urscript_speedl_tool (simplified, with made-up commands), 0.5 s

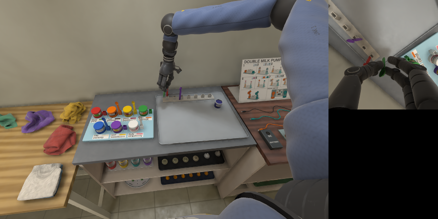R 9 555 729, -8 100 -2, -60 -6 -80, 2, tips 0 -10 175, 15 20 178, -15 10 175. Base. Head -15 46. Camera 720, 0 72 69, 100 0 0

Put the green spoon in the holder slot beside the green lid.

speedl(in_tool([-0.012, 0.053, 0.003, 0.04, -0.05, 0.72]), a=5)
rq_move(255)
set_thumb([0.000, 0.000, 0.000])
set_index([0.000, 0.000, 0.000])
set_middle([0.000, 0.000, 0.000])
set_base([0.000, 0.000, 0.000])
set_head([0.00, 0.00])
